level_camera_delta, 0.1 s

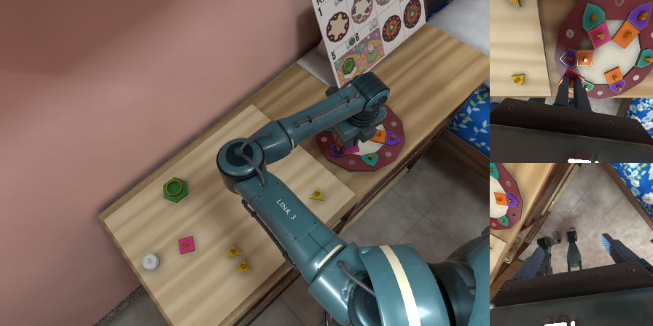R 527 615 356, 0 100 0, 100 0 5, 110. L 191 756 415, 1 100 0, 88 0 47, 11. Base. Camera 1668, -10 89 44, 99 11 0

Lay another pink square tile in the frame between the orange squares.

R500500500 L542516518500498500497 B500500500
